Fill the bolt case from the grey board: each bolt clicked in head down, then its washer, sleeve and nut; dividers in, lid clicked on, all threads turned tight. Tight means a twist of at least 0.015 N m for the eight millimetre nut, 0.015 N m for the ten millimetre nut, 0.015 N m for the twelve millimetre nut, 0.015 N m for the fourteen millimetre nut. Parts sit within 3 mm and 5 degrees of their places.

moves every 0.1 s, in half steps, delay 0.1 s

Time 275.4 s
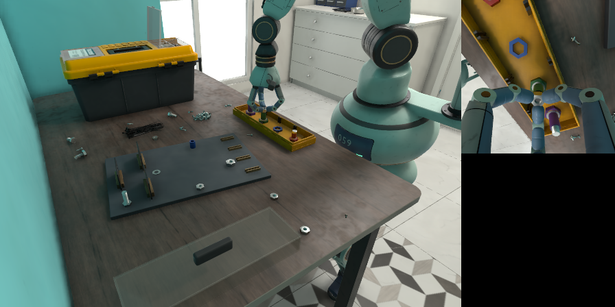C532 R525601477501600500419501558014t500484632i513507631m487508631e570465467

R501500499500610500500
R500500500501610499500
R500500500501610499500
R499500499503610500500i494498497m505496496
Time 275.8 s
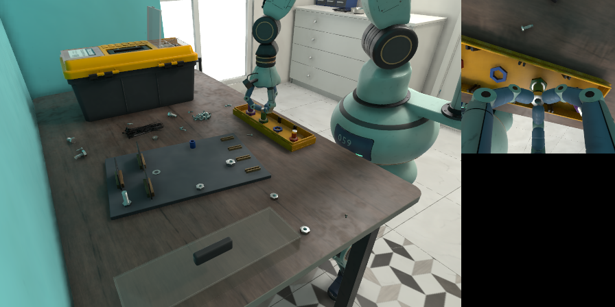C532 R525601477501600500477501597014t500485632i513507631m487508631e570465467

R500500500503612500500
R500500500501610501500
R500500500500610500500
R500500500500610500500
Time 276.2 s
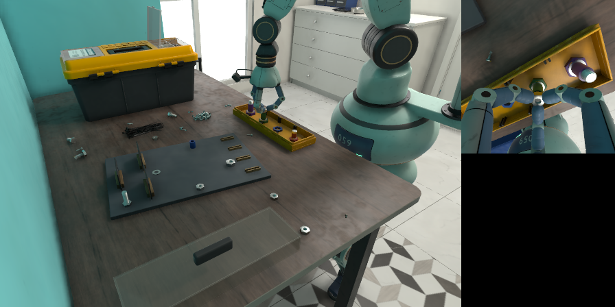C532 R525601477501600500557500582014t500485631i513508632m487507631e570465467

R499500499501608499500
R499500499501610499500
R500502500503602500500
R500502500501564501500
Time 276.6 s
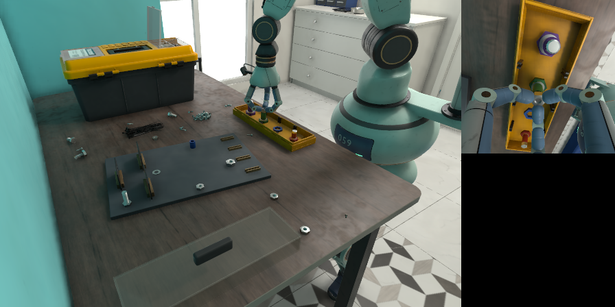C532 R525601477501600499599499514014t500485631i513508632m487507631e570465467

R500500500500524500500
Rm505497497
Rt500502499i497499498m503498498
Rt500501499i498499499m502499499
